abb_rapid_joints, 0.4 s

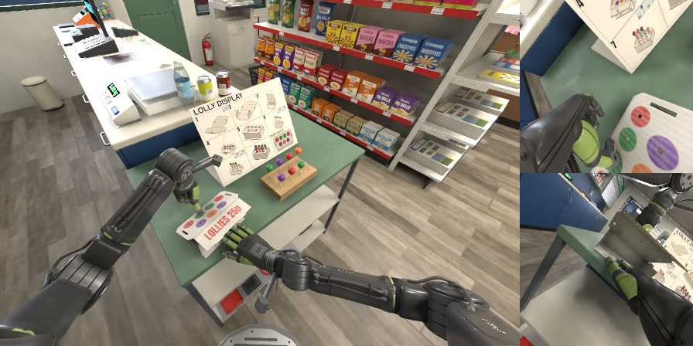R joints 31 30 -81 106 -2 -32 45, 357 63 731, 22 30 -93, 55 75 37, 30, tips 55 104 75, 27 143 97, 4 154 102, -17 145 97, -40 123 85. L joints 34 28 -31 99 28 -106 58, 476 210 827, -32 -17 -93, -82 -44 36, 28, tips 16 -18 106, 16 -77 107, 6 -44 74, -10 -41 66, -22 -39 59. Torso joints 411. Base. Camera 98 1 1382, 70 2 -72, 2 -100 0
T_ROB_R: MoveAbsJ [30.7,29.5,-81.2,106.1,-2.3,-32.1,44.6], vmax, fine, tool0;
T_ROB_R: g_MoveTo 29.9;
T_ROB_R: Set_thumb [55.5,103.5,74.6];
T_ROB_R: Set_index [26.9,143.3,96.8];
T_ROB_R: Set_middle [4.5,153.6,101.5];
T_ROB_R: Set_ring [-17.4,144.8,97.4];
T_ROB_R: Set_little [-39.6,122.6,84.8];
T_ROB_L: MoveAbsJ [34.3,27.9,-31.4,99.3,28.1,-105.5,58.4], vmax, fine, tool0;
T_ROB_L: g_MoveTo 27.8;
T_ROB_L: Set_thumb [15.9,-17.5,106.3];
T_ROB_L: Set_index [16.0,-77.2,107.3];
T_ROB_L: Set_middle [6.2,-43.5,74.4];
T_ROB_L: Set_ring [-9.9,-40.5,66.1];
T_ROB_L: Set_little [-21.8,-39.3,59.1];
Set_torso [411.2];
Set_base [0.0,0.0,0.0];

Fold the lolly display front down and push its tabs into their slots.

T_ROB_R: MoveAbsJ [34.2,28.0,-85.0,103.6,4.6,-36.8,43.0], vmax, fine, tool0;
T_ROB_R: g_MoveTo 15.3;
T_ROB_R: Set_thumb [56.3,103.9,74.7];
T_ROB_R: Set_index [26.3,132.9,107.4];
T_ROB_R: Set_middle [6.4,125.5,123.6];
T_ROB_R: Set_ring [-17.5,138.9,103.9];
T_ROB_R: Set_little [-40.4,122.9,85.1];
T_ROB_L: MoveAbsJ [33.3,27.5,-32.4,99.9,27.1,-105.5,59.1], vmax, fine, tool0;
T_ROB_L: g_MoveTo 28.7;
T_ROB_L: Set_thumb [16.0,-16.6,106.6];
T_ROB_L: Set_index [15.8,-77.2,107.2];
T_ROB_L: Set_middle [6.2,-43.5,74.5];
T_ROB_L: Set_ring [-10.0,-41.1,65.5];
T_ROB_L: Set_little [-21.6,-39.5,59.3];
Set_base [-0.1,-0.1,0.0];
